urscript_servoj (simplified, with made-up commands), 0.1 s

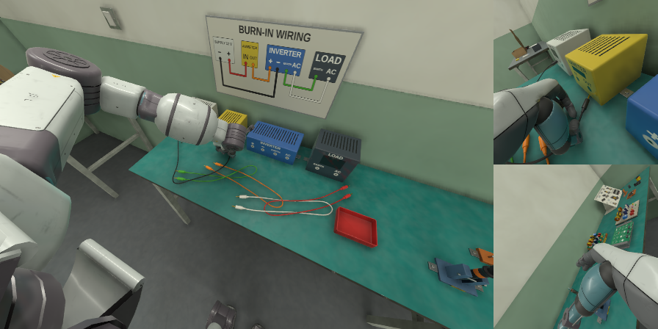R joints -7 9 70 144 71 -58 70, 361 -540 302, 87 45 -19, 43 -89 -13, 119, tips 21 -14 152, 30 130 154, 6 130 155. L joints 112 55 -120 111 -135 85 -30, 666 373 4, 17 -4 -98, -22 -98 0, 0, tips 24 -45 133, 27 -72 135, 8 -54 93. Torso joints 469. Base. Head 26 51. Camera 191 33 624, 57 28 -77, 44 -90 0
right: servoj([-0.1147, 0.1638, 1.2202, 2.5153, 1.2329, -1.0181, 1.2138])
right: rq_move(0)
right: set_thumb([0.021, -0.014, 0.152])
right: set_index([0.030, 0.130, 0.154])
right: set_middle([0.006, 0.130, 0.155])
left: servoj([1.9535, 0.9603, -2.1003, 1.9360, -2.3497, 1.4876, -0.5220])
left: rq_move(255)
left: set_thumb([0.024, -0.045, 0.133])
left: set_index([0.027, -0.072, 0.135])
left: set_middle([0.008, -0.054, 0.093])
set_torso([0.469])
set_base([0.000, 0.000, 0.0000])
set_head([0.4527, 0.8857])

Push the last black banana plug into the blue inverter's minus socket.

left: servoj([1.9637, 0.9668, -2.0954, 1.9452, -2.3423, 1.4964, -0.5298])
left: set_index([0.027, -0.073, 0.136])
left: set_middle([0.009, -0.054, 0.093])
set_base([0.000, 0.000, -0.0004])
